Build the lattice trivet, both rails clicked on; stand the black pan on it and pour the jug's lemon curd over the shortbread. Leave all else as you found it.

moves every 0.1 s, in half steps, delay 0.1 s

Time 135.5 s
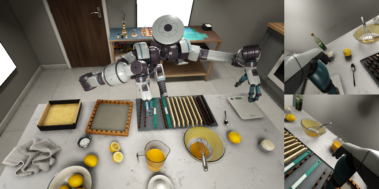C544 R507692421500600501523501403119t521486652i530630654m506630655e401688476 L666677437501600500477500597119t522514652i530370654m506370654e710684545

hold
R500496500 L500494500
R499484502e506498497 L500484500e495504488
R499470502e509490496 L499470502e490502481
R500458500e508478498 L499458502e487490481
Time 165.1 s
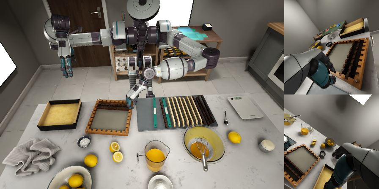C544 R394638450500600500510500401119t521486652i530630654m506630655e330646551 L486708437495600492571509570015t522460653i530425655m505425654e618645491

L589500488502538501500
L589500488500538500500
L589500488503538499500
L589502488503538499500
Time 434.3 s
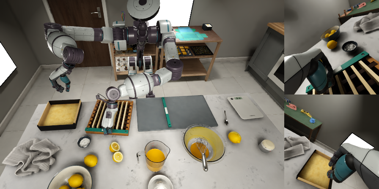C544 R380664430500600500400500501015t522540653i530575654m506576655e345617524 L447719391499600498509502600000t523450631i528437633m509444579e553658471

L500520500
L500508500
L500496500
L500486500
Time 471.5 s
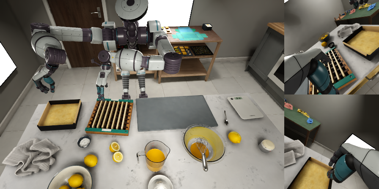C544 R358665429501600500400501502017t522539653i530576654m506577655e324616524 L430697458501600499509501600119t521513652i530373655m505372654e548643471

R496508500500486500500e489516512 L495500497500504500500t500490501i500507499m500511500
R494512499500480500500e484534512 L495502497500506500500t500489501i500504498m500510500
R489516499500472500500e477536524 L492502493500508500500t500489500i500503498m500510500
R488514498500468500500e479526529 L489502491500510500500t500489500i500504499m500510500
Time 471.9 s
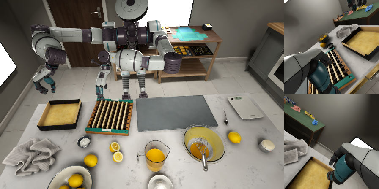C544 R357667428501600500401501489025t521536653i530580654m506580655e322620526 L429697457501600499512501599095t522501653i530384655m506386654e548643471

R493508501500476500500 L491500495t500489500i500507500m500511500
Lt500489500i500510500m500511500
Lt500489500i500510500m500511500
Lt500490500i500511500m500511500
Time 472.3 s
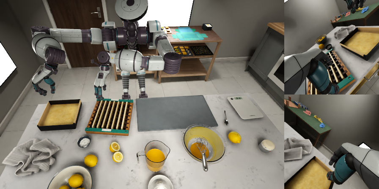C544 R355668428500600501403501476025t521536653i530580654m506580655e319623530 L428697456501600499516501599070t522487653i530393655m506400655e548644470

Lt500491500i500511500m500511500
Lt500491500i500511500m500511500
R497502501 Lt500491500i500511500m500511500
Lt500491500i500510500m500505500
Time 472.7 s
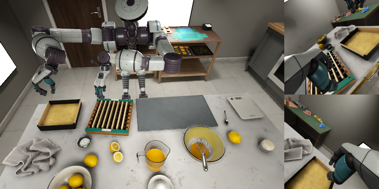C544 R356668428500600500403501476025t521536653i530580654m506580655e319623530 L428697456501600499516501599048t522477653i530405655m506412655e548644470

Lt500490500i500510500m500504500
Lt500495499i500504499m500504499
Lt500501500i500501500m500501500
Lt500499500i500502500
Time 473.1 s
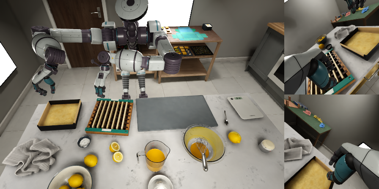C544 R355669428500600500403501476025t521536653i530580654m506580655e318624530 L428697456501600499516501599027t522466653i530417654m506421654e548644470

R498502499500494500500 L497500498500502500500t500496500i500502500m500501500
R494508499500478500500e486530517 L492502493500508500500t501484496i500509497m500505498
R489514499500466500500 L485502489500512500500t500499500i500501500m500499500
R484518500500462500500 L481502489500516500500i500499501m500498501
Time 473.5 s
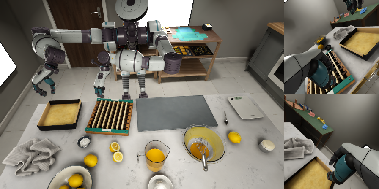C544 R355670428500600501406501466025t521536653i530580654m506580655e317626532 L427698455501600499520500598015t522458651i530423653m506423653e548644470

R485516498500462500500 L479500488500518500500m500497501
R488516498500462500500 L480502487498518499500
R489514499500462500500 L480502487500518500500
R489514499500462500500 L478502486500520500500
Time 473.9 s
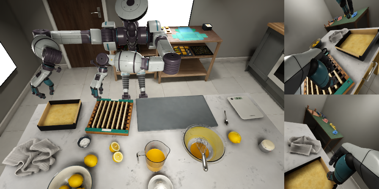C544 R352673428500600501417501444025t521536653i530580654m506580655e313632539 L423698453502600499531501595024t522464653i530420655m506420654e547644470

R487516499500464500500 L479502484499520502500e500500500
R487516499498464499500 L480502487499518502500
R488516498498462499500 L480502487500518500500
R488516498500462500500 L480502487500520500500
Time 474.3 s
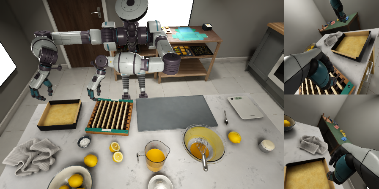C544 R349676427499600501439500421025t521536653i530580654m506580655e310638547 L418698449502600499545500589024t522464653i530420655m506420654e546645470

R488516498500462500500 L478502486499518502500
R489516499501462498500 L479502484499518502500
R487516499501462498500 L480502487500520500500
R487516499500462500500 L480502487500520500500
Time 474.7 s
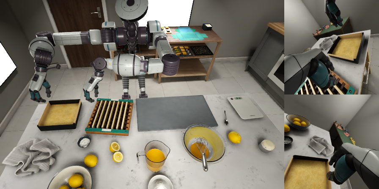C544 R347679427498600502460501408025t521536653i530580654m506580655e308643553 L414699447502600498556501583024t522464653i530420655m506420654e545646470

R487516499500464500500 L478502486499518502500e491500500
R488516498500464500500 L478502486499518502500
R488516498498462499500 L480502487500518500500
R489518499500462500500 L480504487500518500500
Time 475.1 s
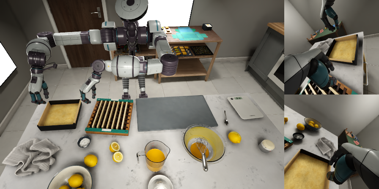C544 R344683427497600501490501400025t521536653i530580654m506580655e307645558 L409699443502600498569501573024t522464653i530420655m506420654e543646470

R488516498500462500500 L478502486499518502500
R488514498500462500500 L478502486499520502500
R488514498500462500500 L479502484500520500500
R489516499501462498500 L480500487500518500500
